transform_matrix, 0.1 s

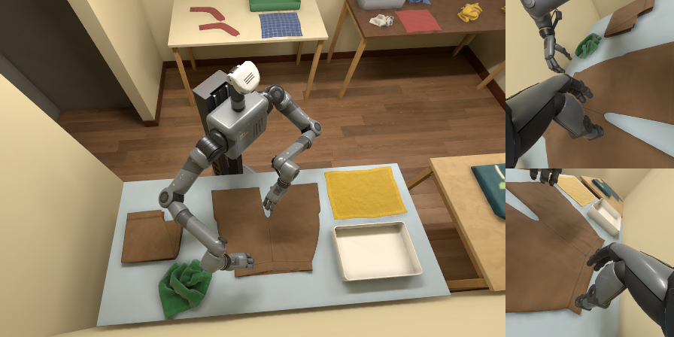R 461 -470 123, 0 0 -100, 70 71 1, 68, tips 17 6 124, 28 90 125, 6 90 124, -17 91 121. L 391 -145 150, 0 1 -100, -6 100 1, 63, tips 17 -9 124, 27 -89 125, 6 -89 124, -16 -89 121. Base. Camera 606 -540 1329, -31 35 -88, 76 65 0
right matrix: -0.715 0.700 0.005 0.461 0.700 0.715 0.003 -0.470 -0.001 0.005 -1.000 0.123; gripper: 0.068; thumb: 0.017 0.006 0.124; index: 0.028 0.090 0.125; middle: 0.006 0.090 0.124; ring: -0.017 0.091 0.121
left matrix: -0.998 -0.055 -0.003 0.391 -0.055 0.998 0.007 -0.145 0.003 0.007 -1.000 0.150; gripper: 0.063; thumb: 0.017 -0.009 0.124; index: 0.027 -0.089 0.125; middle: 0.006 -0.089 0.124; ring: -0.016 -0.089 0.121
base: 0.000 0.000 0.000

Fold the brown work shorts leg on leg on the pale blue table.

right matrix: -0.714 0.700 0.006 0.465 0.700 0.714 0.003 -0.476 -0.002 0.006 -1.000 0.116; gripper: 0.062; thumb: 0.017 0.009 0.124; index: 0.027 0.089 0.125; middle: 0.006 0.088 0.124; ring: -0.017 0.089 0.121
left matrix: -0.995 0.101 -0.005 0.361 0.101 0.995 0.003 -0.178 0.005 0.003 -1.000 0.135; gripper: 0.059; thumb: 0.017 -0.015 0.123; index: 0.027 -0.086 0.125; middle: 0.006 -0.086 0.124; ring: -0.016 -0.087 0.121
